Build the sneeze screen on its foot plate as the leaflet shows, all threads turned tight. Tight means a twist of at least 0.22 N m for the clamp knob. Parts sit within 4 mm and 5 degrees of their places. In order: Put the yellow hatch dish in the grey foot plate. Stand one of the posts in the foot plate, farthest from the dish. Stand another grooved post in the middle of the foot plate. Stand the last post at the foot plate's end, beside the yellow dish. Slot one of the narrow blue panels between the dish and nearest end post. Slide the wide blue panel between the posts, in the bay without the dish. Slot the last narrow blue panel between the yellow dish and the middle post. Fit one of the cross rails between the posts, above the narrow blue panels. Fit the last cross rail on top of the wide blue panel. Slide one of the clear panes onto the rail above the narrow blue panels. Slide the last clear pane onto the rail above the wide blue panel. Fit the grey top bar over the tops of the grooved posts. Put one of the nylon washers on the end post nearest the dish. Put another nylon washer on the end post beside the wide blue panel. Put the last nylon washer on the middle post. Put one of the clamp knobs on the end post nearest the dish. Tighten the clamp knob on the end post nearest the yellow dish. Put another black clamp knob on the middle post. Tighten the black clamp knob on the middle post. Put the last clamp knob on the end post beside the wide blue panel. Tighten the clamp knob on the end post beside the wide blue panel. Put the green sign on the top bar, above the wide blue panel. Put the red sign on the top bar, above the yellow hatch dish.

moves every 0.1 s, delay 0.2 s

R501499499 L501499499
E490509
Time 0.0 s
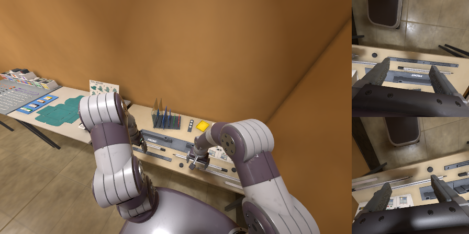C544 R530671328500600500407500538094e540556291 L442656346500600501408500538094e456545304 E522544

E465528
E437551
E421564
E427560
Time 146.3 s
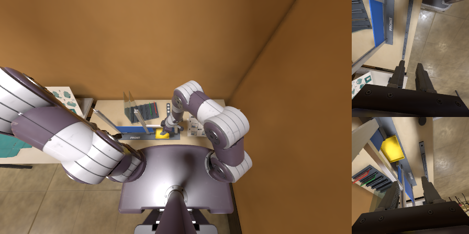C562 R477698331456590500488494401053e512580317 L402660294478597504500504400028e431538280 E500562

R553496504498505501500
R552497509500505501500
R552497514500505500500
R552497516501506500500
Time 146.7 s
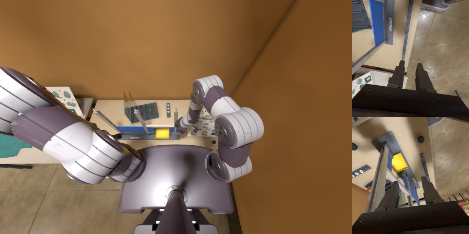C562 R497697330455589500482491402053e529577321 L402660294478597504500504400028e431538280 E500562

R551498516501506500500
R552497516501506500500
R553497515502507500500
R552497514502507500500
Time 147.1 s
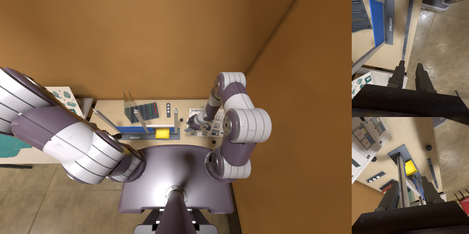C562 R521695337454588505473491404053e548576325 L402660294478597504500504400028e431538280 E500562

R551497513502506500500e539500494
R550497512503506500500e536501492
R543498509502506500500e530501493
R533498507502504500500
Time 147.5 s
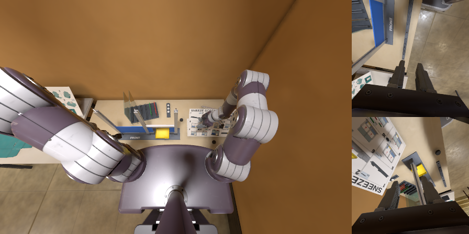C562 R543694343453588512464493407053e567575324 L402660294478597504500504400028e430538280 E500562

R518499503501502499500
R506499501
hold
hold
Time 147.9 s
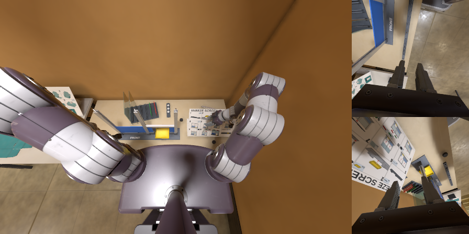C562 R557693346454587517459496409053e576576322 L401660294477597504500504400028e430538280 E500562

hold
hold
hold
R499500500
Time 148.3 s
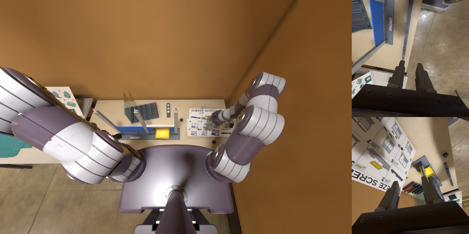C562 R558693347455587517458496409053e577576321 L402660294478597504500504400028e431538280 E500562

hold
hold
R500499499
hold
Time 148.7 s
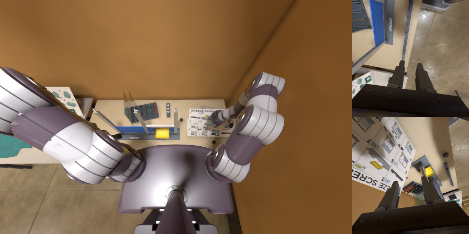C562 R557693347455587517458496409053e576576322 L402660294478597504500504400028e430538280 E500562

B502498503
B510492512
B520483525
B530474537
B538468545
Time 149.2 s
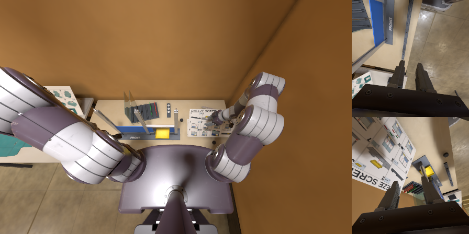C561 R558693347455588517458496409053e577576323 L402660295478597505500505400028e431538282 E500562

B545464552
B548462556
B546462555
B542466550
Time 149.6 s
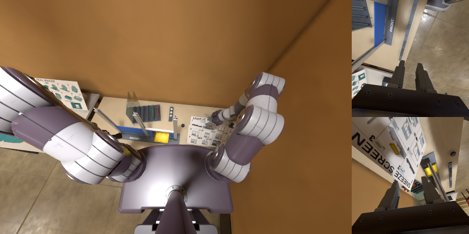C562 R558693347454587517458496409053e576576323 L402660295477597504500505400028e430538281 E500562

B537470544
B528477534
B519484523
B508493510
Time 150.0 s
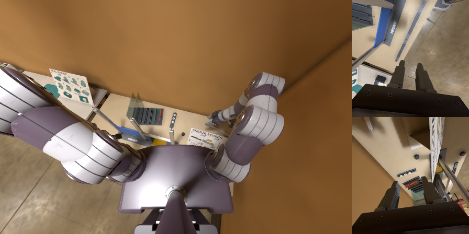C562 R557694346454587516458495409053e575576320 L401660294477597504500504400028e429538279 E500562

hold
hold
hold
hold
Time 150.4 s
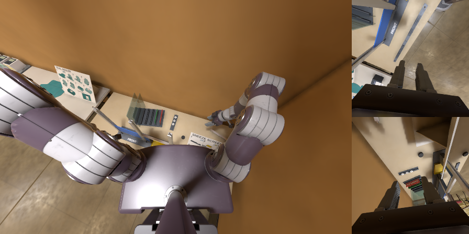C562 R557694346454587517458496409053e575575320 L401660293477597504500504400028e429538278 E500562

hold
hold
hold
hold
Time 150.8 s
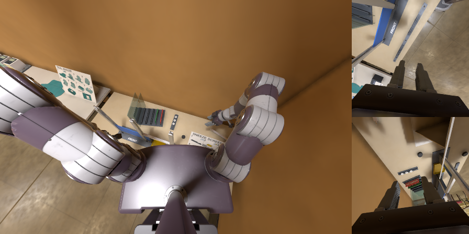C562 R558693347455587517458496409053e576576322 L402660294478597504500504400028e431538280 E500562

hold
R499501498 L499501498
R500507500e500508500 L500507499e500508500
R501516500e500516500 L501516500e500516500
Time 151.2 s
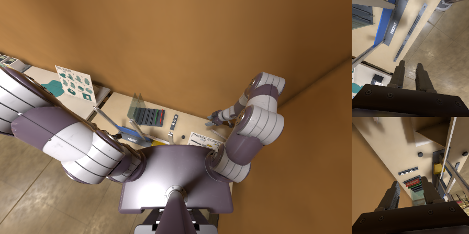C562 R557693347454587517458496409053e576576322 L402660294477597504500504400028e430538280 E500562

R500522499e501522501 L501523500e500523500
R500524499e500524501 L500525499e500525500
R500523499e500524500 L499523499e500524500
R500519499e499520499 L499519499e501520500
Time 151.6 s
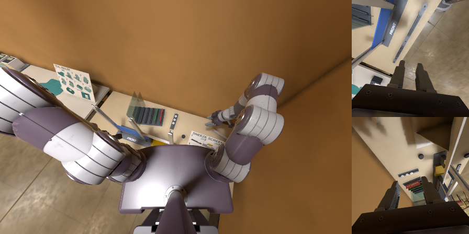C562 R557694347454587517458496409053e576577322 L402661294478597504500504400028e430539280 E500562

R500511499e498513498 L500511499e501513499
hold
hold
Re500500501 L500500499e500501500
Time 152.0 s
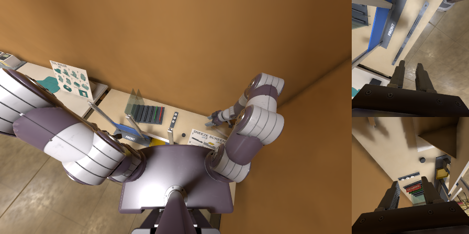C562 R558694347455587517458496409053e576577321 L402661294477597504500504400028e430538280 E500562

Le500501499
hold
R503503500
R511511501500501500500
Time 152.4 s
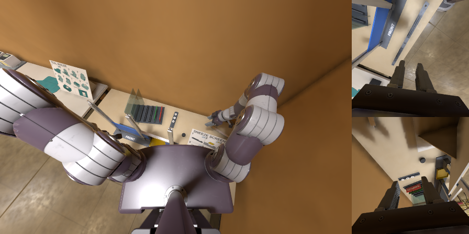C562 R558694347455587517458496409053e576577322 L402661294477597504500504400028e431538280 E500562

R521521502500503500500
R529530503500504500500
R534535504501505500500
R537538504501505500500
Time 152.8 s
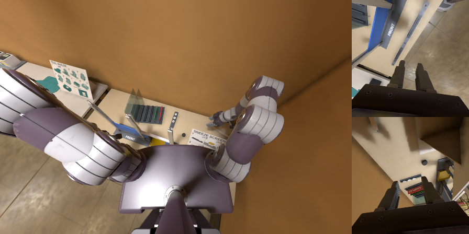C562 R563699348455587517457495410053e581582322 L402661294478597504500504400028e431538280 E500562

R537538504501505499500
R537538503502506499500
R537538502502506499500
R536538502502506498500
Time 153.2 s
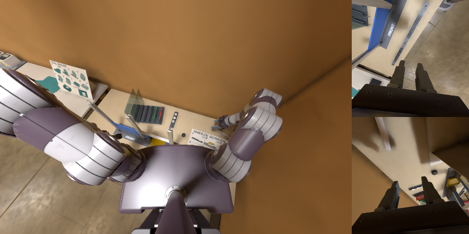C562 R578715349455587521451496413053e591599321 L402661294478597504500504400028e430538280 E500562

R534536502502506498500
R527528501502505498500
R519520500502503498500
R509509500
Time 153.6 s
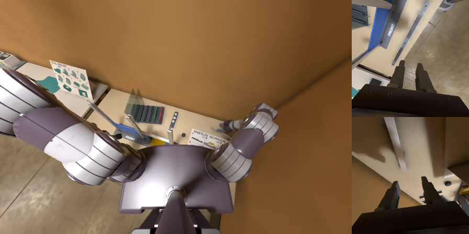C562 R593732350458587527443498418053e599618316 L401661294478597504500504400028e430538280 E500562

R503501500
hold
hold
hold
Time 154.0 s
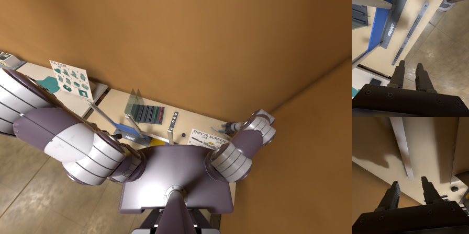C562 R598738350459587529441500419053e601625314 L401661294477597504500504400028e430538280 E500562

hold
R499499500
hold
R499499500
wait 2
R496506501
R493514502500500501500
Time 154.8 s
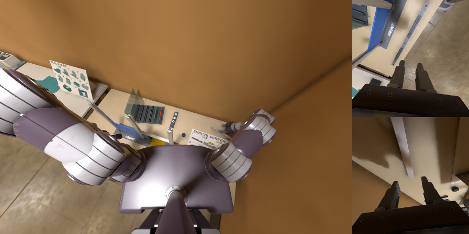C562 R598738351460587529441500419053e601625314 L402661294477597504500504400028e430539280 E500562

R490521504
R489524507
R489522507
R491519506
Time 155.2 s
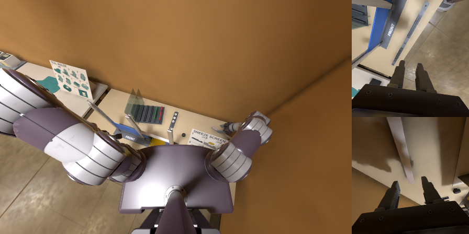C562 R596743352459586529441499419053e598631315 L402661294477597504500504400028e430539280 E500562

R493514504
R496508502
hold
hold
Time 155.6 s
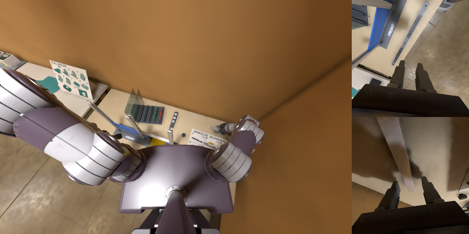C562 R592752355459586529441499419053e594641315 L402661294477597504500504400028e430539280 E500562

hold
R499499500500500500460
R499500500500500500460
R499500500500500500465
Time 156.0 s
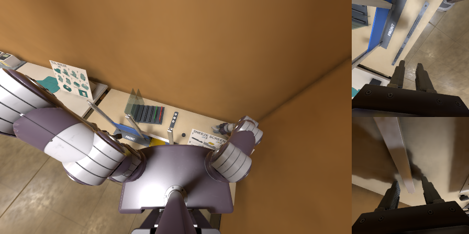C562 R591753355459586529441499419053e593642315 L402661294477597504500504400028e430539280 E500562

hold
R500500499
hold
hold
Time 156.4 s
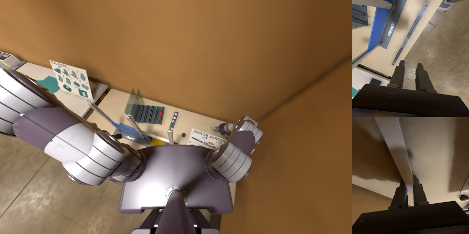C562 R591753355459586529441499419018e593642315 L402661294477597504500504400028e431539280 E500562

hold
R499491499
R499481499
R499469501
R497461502499498501500
R494455505499497501500
